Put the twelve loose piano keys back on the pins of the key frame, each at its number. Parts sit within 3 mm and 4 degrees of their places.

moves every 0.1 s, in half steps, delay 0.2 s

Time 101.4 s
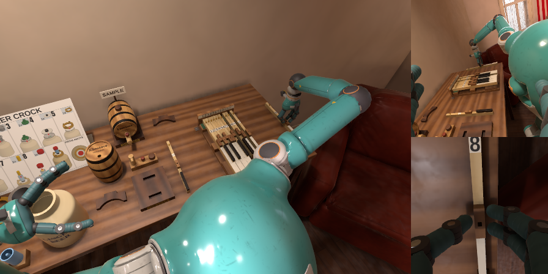C549 R603709462505600502591495540014t500485645i512515647m488515646e619621395 L425622313582507557551535422126t500575645i512426647m488426647e392689272

Rt500502499i500497499m500498500
Rt500507497i500493497m500495498
Rt500512494i500490496m500492496
Rt500513494i500489496m500491496
R500488500
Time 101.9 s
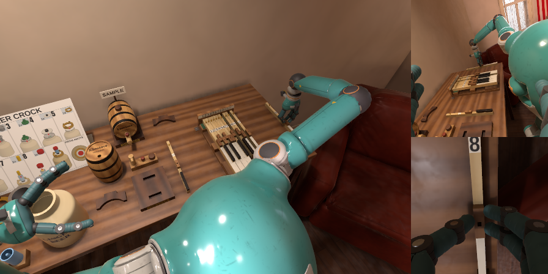C549 R603709462505600502591495540009t500486645i512512647m488512647e619621395 L425622313582507557551535422126t500575645i512426647m488426647e392689272

R500468500
R500446500
R500424500e509496479
R492416495e511496477
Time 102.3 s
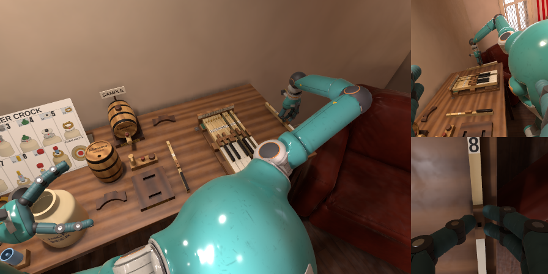C549 R603706462505600502591495540008t500487645i512512647m488512646e620620394 L425622313582507557551535422126t500575645i512426647m488426647e392689272

R473418486e507494482
R448440475e503492486
R426472465e502496494
R411492458e500498500
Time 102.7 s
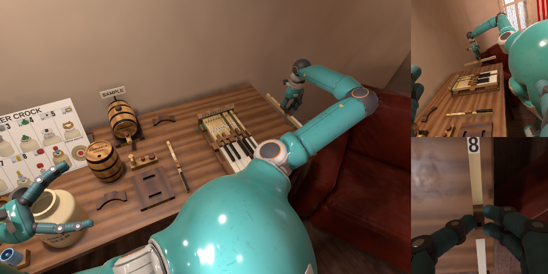C549 R601689461505600502591495540008t500487645i512512647m488512646e622619389 L425621313582507557551535422126t500575645i512426647m488426647e392689272

R407500454e496498506
R407502454e493500512
R409500456500500500500e489502521
R409500456e486506529
